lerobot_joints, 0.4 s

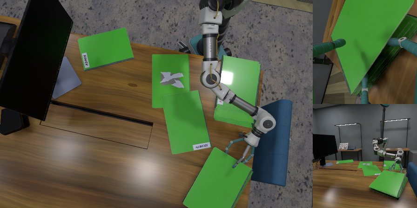R joints 70 29 -74 64 12 -89 -82, 834 -429 71, 41 -72 -56, -28 49 -83, 95, tips 0 -53 200, 48 27 199, -47 27 200. Torso joints 258. Base. Camera 638 -830 1418, -22 12 -97, 45 89 1
{"j1.pos": 70.5, "j2.pos": 28.8, "j3.pos": -73.7, "j4.pos": 64.4, "j5.pos": 12.1, "j6.pos": -88.8, "j7.pos": -81.9, "grip.pos": 54, "thumb_x.pos": 0.0, "thumb_y.pos": -52.9, "thumb_z.pos": 199.5, "index_x.pos": 47.9, "index_y.pos": 27.4, "index_z.pos": 199.4, "middle_x.pos": -46.6, "middle_y.pos": 26.9, "middle_z.pos": 199.6, "t1.pos": 258.3, "forward.pos": 0.0, "left.pos": 0.0, "turn_left.pos": 0.0}

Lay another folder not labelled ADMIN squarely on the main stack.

{"j1.pos": 73.2, "j2.pos": 30.0, "j3.pos": -69.5, "j4.pos": 73.1, "j5.pos": 18.8, "j6.pos": -97.7, "j7.pos": -85.0, "grip.pos": 54, "thumb_x.pos": 0.0, "thumb_y.pos": -52.9, "thumb_z.pos": 199.6, "index_x.pos": 46.4, "index_y.pos": 26.7, "index_z.pos": 199.2, "middle_x.pos": -46.3, "middle_y.pos": 26.8, "middle_z.pos": 199.6, "t1.pos": 258.6, "forward.pos": 0.2, "left.pos": 0.0, "turn_left.pos": 0.0}
